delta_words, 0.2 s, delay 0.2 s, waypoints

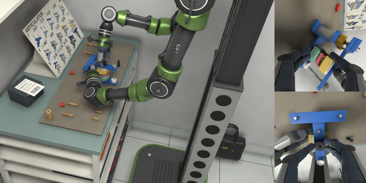R -96 953 1224, 0 100 2, 26 -1 96, 25, tips 0 -23 145, 12 18 146, -12 21 147. L -124 1018 1185, 5 58 82, -32 -77 56, 50, tips 0 34 145, 12 -33 146, -12 -33 146. Base. Camera 1947, 5 68 73, 100 -8 0

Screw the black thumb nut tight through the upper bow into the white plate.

R up 1 near 1 tipnear 1 ccw 32 close 7t500503499i500498500m500496499 L right 0 tipleft 1 close 1t500500501i500500500m500501500 B499500500
